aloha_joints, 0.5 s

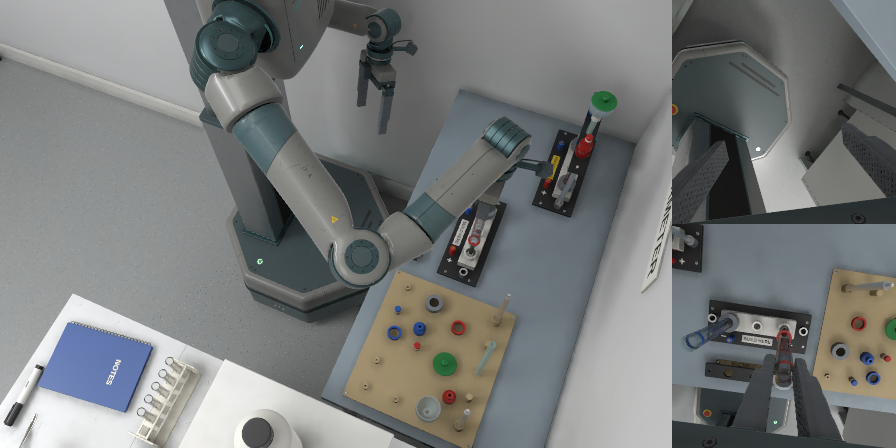R joints 66 33 -72 104 72 -99 67, 579 -149 1039, -1 0 -100, 1 -100 0, 21. L joints -34 5 -8 138 -158 98 -121, 200 117 837, 3 -39 -92, 71 -64 29, 128. Torso joints 884. Base. Camera 635 -850 2309, -24 38 -89, 91 41 -6
[-0.590, 0.084, -0.142, 2.411, -2.762, 1.703, -2.114, 1.00, 1.160, 0.567, -1.262, 1.819, 1.256, -1.731, 1.167, 0.16, 0.884, 0.000, 0.000, 0.000]

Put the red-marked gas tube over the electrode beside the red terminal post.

[-0.590, 0.084, -0.142, 2.411, -2.762, 1.703, -2.114, 1.00, 1.094, 0.562, -1.292, 1.778, 1.183, -1.664, 1.134, 0.00, 0.884, 0.000, 0.000, 0.000]
